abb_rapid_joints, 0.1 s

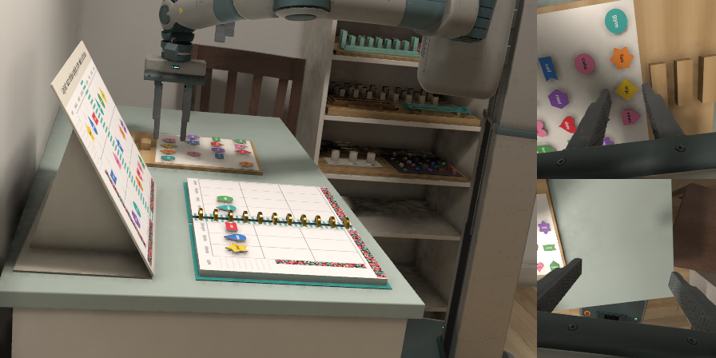R joints 100 16 -87 87 -80 96 -108, 624 -16 232, 0 0 -100, 0 -100 0, 128. L joints 96 43 -110 87 95 -74 -35, 672 317 41, 0 0 -100, 97 22 0, 46. Torso joints 678. Base. Camera 300 2033 478, 8 -96 -28, -99 -12 11
T_ROB_R: MoveAbsJ [100.4,15.8,-87.0,86.8,-80.5,96.3,-108.2], vmax, fine, tool0;
T_ROB_R: g_MoveTo 128.0;
T_ROB_L: MoveAbsJ [95.6,42.9,-110.4,86.6,94.9,-73.6,-34.9], vmax, fine, tool0;
T_ROB_L: g_MoveTo 46.5;
Set_torso [678.3];
Set_base [0.0,0.0,0.0];

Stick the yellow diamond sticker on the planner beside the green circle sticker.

T_ROB_R: MoveAbsJ [100.2,15.8,-87.1,86.8,-80.6,96.2,-108.2], vmax, fine, tool0;
T_ROB_L: MoveAbsJ [94.7,42.6,-111.3,86.1,94.6,-72.1,-35.0], vmax, fine, tool0;
Set_torso [679.9];
